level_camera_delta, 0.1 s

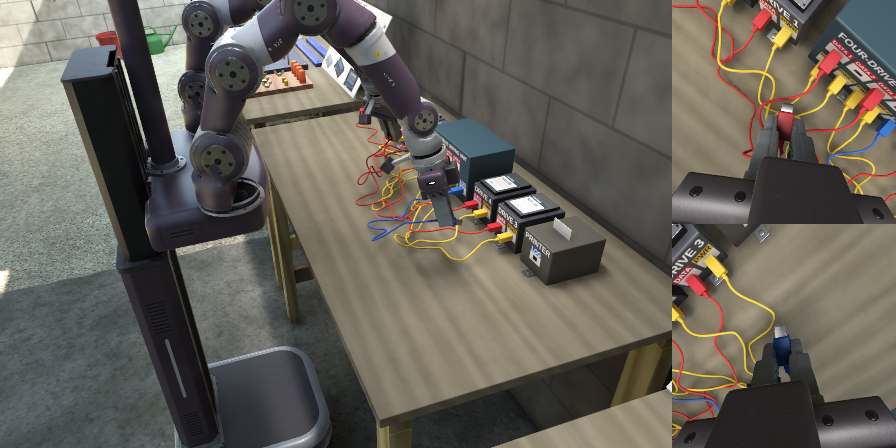R 185 595 907, 27 96 -6, -22 0 -98, 16. L 115 583 1297, 25 93 28, 72 1 -69, 16. Base. Camera 732, -3 55 83, 100 6 0

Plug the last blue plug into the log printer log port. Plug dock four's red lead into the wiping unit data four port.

R539520487500482499484 L526506465499518500484 B500500500
